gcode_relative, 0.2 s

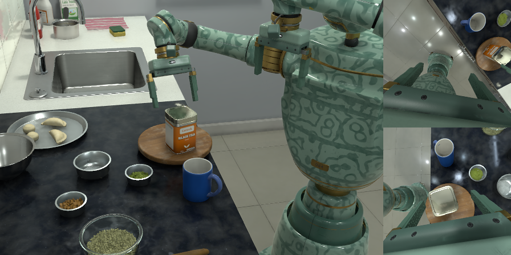R 478 -324 187, 18 40 -90, 91 -42 0, 110. L 409 -45 322, 0 0 -100, 0 -100 0, 110. Camera 1326 455 736, -67 -56 -48, -65 76 2

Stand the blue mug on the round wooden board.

T1 G91 G1 X23.4 Y38.3 Z-1.9 A-5.1 B2.4 C-2.3 S110.0
T2 G91 G1 X0.2 Y0.1 Z0.0
